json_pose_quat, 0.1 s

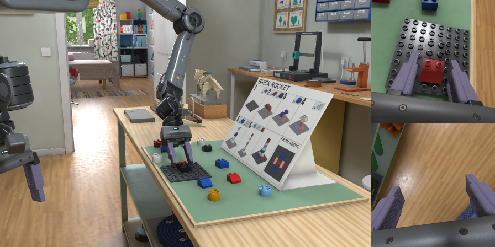R 532 -311 933, 7 10 -99, 22 -97 -8, 94. L 366 266 838, 66 -34 -67, -45 -89 0, 44. Base. Camera 1183 -525 1235, -69 68 -23, 70 71 0
{"right": {"position": [0.532, -0.311, 0.933], "rotation": [0.047, -0.992, -0.110, -0.041], "gripper": 0.094}, "left": {"position": [0.366, 0.266, 0.838], "rotation": [0.096, 0.888, -0.212, 0.396], "gripper": 0.044}, "base": [0.000, 0.000, 0.000]}

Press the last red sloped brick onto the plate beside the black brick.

{"left": {"position": [0.366, 0.266, 0.840]}}
